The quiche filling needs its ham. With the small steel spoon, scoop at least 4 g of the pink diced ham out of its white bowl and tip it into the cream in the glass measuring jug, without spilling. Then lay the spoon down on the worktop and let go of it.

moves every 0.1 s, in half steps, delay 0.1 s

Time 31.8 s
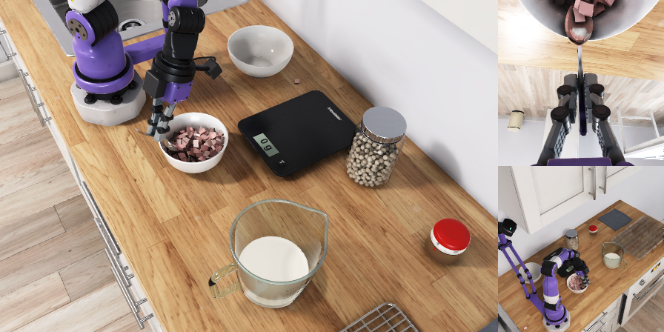C550 R468661402473594477570503428006

R519536521518500484500
R519528519520500479500
R516520516526500475500
R510514511527500474500
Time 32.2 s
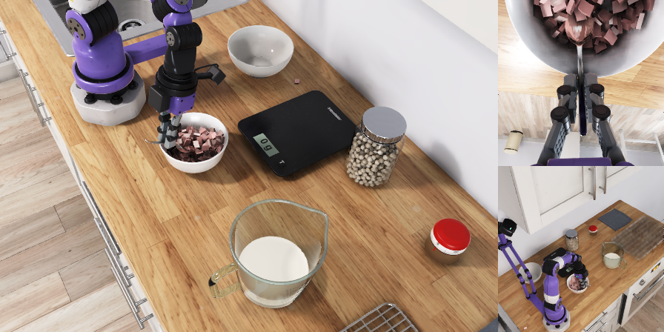C550 R472669406483598489570504428006

R506512506527500474500
R507510508527500474500
R507506508526500475500
R503500503526500475500
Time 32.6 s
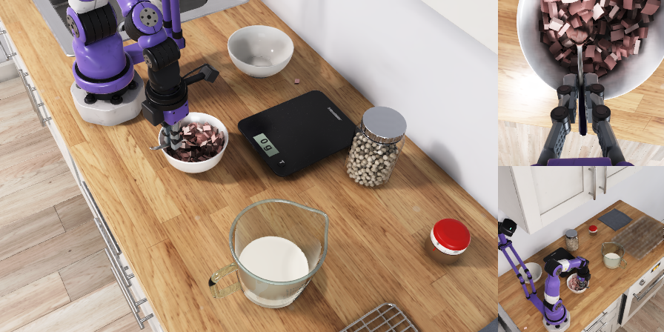C550 R474672408503599510570505429006

R497492497527500474500
R491486490526500475500
R487486485526500475500
R487490485526498475500
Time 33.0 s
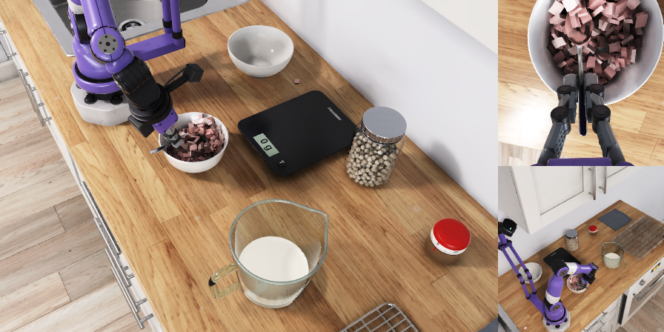C550 R473671407522593529571505430006

R489492487524498476500
R491492490521500481500
R491490492518500484500
R494492494513500487500
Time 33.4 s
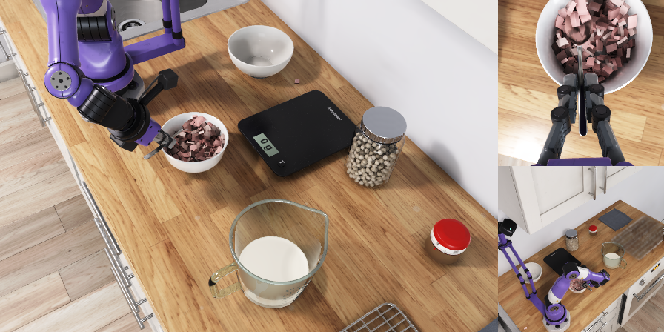C550 R471668405537581545573505431006

R497494497508500493500
hold
hold
R500500500
